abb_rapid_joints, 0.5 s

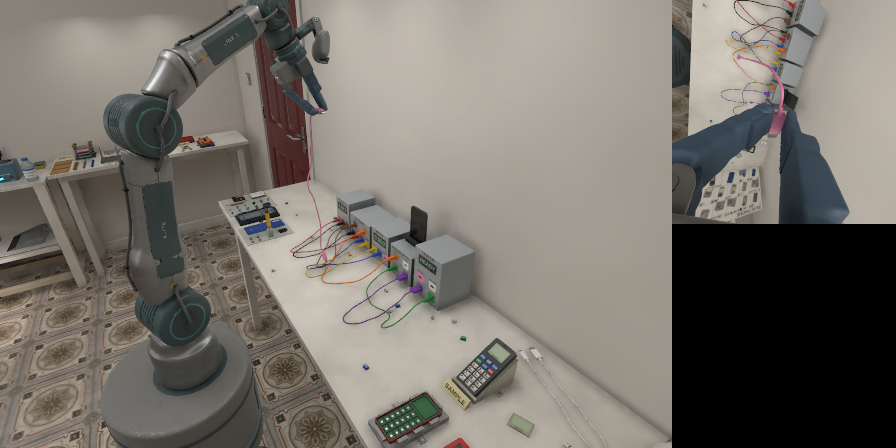R joints -21 1 67 -9 86 110, 503 137 579, 46 0 -89, 89 -1 46, 14. Torso joints 113. Base. Camera 43 -778 776, 41 78 -47, 87 -49 -5
MoveAbsJ [-20.9,1.4,66.7,-9.3,86.1,109.9], vmax, fine, tool0;
g_MoveTo 14.1;
Set_torso [112.6];
Set_base [0.0,0.0,0.0];

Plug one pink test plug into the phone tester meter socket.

MoveAbsJ [-20.8,-10.3,82.8,-9.5,85.0,112.6], vmax, fine, tool0;
g_MoveTo 5.1;
Set_base [-0.1,-0.2,0.0];
